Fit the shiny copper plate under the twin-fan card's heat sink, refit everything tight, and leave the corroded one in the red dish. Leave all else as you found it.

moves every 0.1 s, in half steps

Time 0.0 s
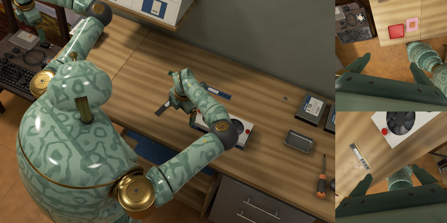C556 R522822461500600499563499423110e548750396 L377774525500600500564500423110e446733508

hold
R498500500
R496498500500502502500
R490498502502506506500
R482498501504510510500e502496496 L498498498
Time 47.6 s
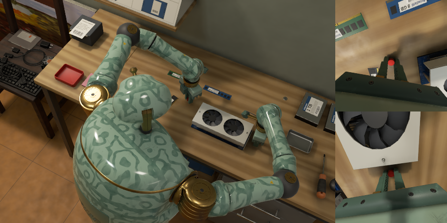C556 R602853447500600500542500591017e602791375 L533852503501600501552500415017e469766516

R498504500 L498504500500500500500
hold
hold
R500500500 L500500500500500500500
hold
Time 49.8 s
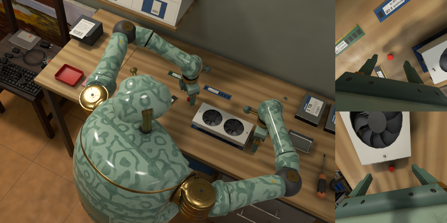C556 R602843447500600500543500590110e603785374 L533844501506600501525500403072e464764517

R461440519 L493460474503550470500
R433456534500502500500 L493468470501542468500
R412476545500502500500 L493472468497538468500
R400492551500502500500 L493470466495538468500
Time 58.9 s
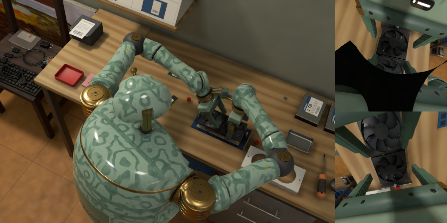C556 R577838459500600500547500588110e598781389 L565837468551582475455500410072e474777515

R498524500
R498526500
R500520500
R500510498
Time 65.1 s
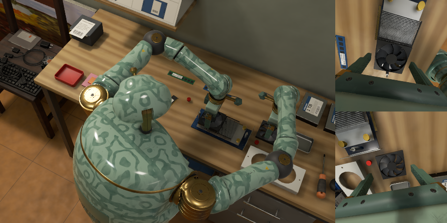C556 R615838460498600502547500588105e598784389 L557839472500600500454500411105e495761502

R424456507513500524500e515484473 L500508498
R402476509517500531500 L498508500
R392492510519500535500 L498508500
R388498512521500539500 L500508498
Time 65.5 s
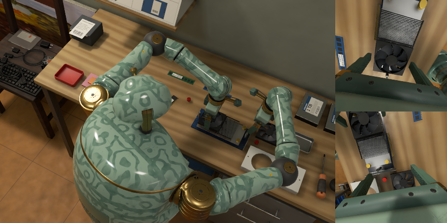C556 R594833462475596514548499588105e601784382 L557841472500600500454500411105e495763502

R388498512521498539500 L500508498
R390504510519498537500 L500506500
R396514510517500535500 L498506500
R428536507513500524500 L498506500
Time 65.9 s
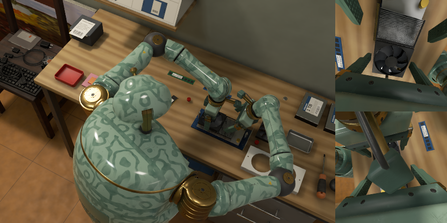C556 R572836463452584525547500588105e601794378 L556842472500600500454500411105e495764502

R466550503508500512500 L500504500
R488536500
hold
R498500500
hold
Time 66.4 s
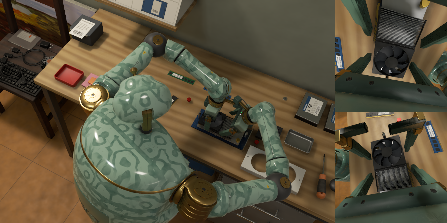C556 R569842464450582527547500588105e599800376 L557843472500600500454500411105e495764502

hold
hold
R498498498
R496498498
hold
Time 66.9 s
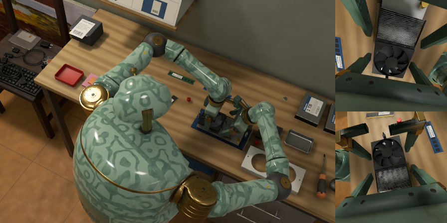C556 R569842463450582527547500588105e599800376 L557843472500600500454500411105e495764502

hold
hold
R500500500500500500460 L498500498502500500475
R500498500500500500460 Le502492496
R498498498500500500470
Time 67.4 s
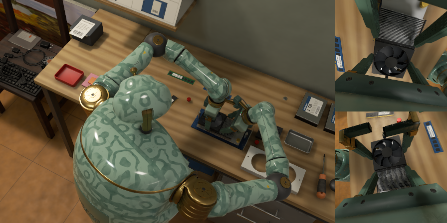C556 R569842463450582527547500588064e599800376 L557843472500600500454500411091e496764501

L500498500
R500504500
R500512500
R500518500 L500494500
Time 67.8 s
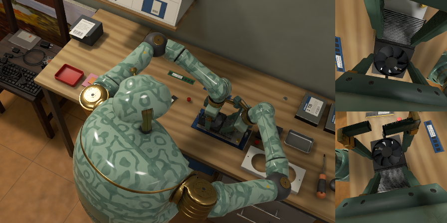C556 R569843463450582527547500588060e599801376 L557843472500600500454500411091e496763501

R498518500 L500490500
R498516498 L500484500
R498520498 L500478500
R498524498 L500472500
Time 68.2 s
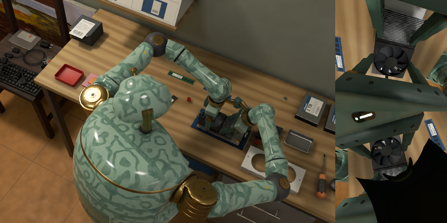C556 R569844463449581527547501588060e599801376 L557842472500600501454501411091e496763501

R498528500 L498474500
R498528500500500498500 L500486500
L502488502
L502490502
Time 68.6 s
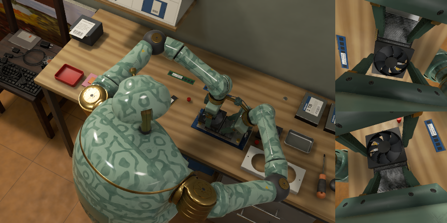C556 R569844463448581527547500588060e598802376 L556837472500600501454501411091e495760501

hold
hold
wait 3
L502502504
hold
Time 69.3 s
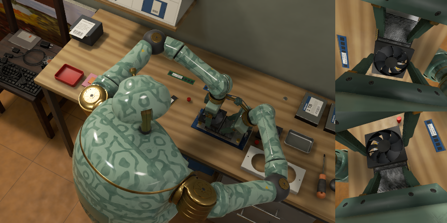C556 R569844463448581527547500588060e598802376 L556837472500600501454501411091e495760501

hold
L502500502
hold
R498524500500500496465 L502498502
R498502500 L500486502
R500478502500504496500 L494472504
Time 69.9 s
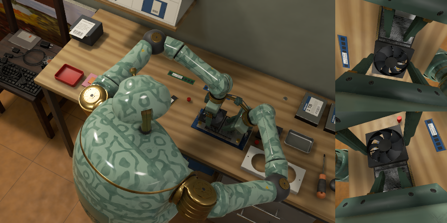C556 R569844463448581527547501588025e599801376 L557836472500600500454501411091e495759501

R502454498498526494500 L474472509
R508444492494550490500 L452478512
R514460488488570488500 L439488516
R520480489484582487500 L435498518
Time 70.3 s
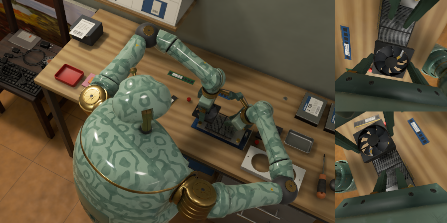C556 R571835462465586537573500568025e603794370 L548831475501600501454501411091e487755506

R520490487482588491500 L431502520
R519494483482588493500 L431500520
R519498479480590497500 L433500520
R519500479480590501500 L435506518
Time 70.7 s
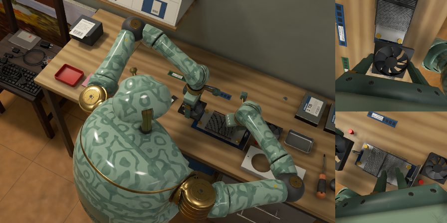C556 R576833459496593538600500508025e605785370 L533831478501600500454501411091e474754512

R517502477480590503500 L447520516
R513502476480590505500 L464534511
R513502474482590509500 L480544505
R511502474484588513500 L492548500
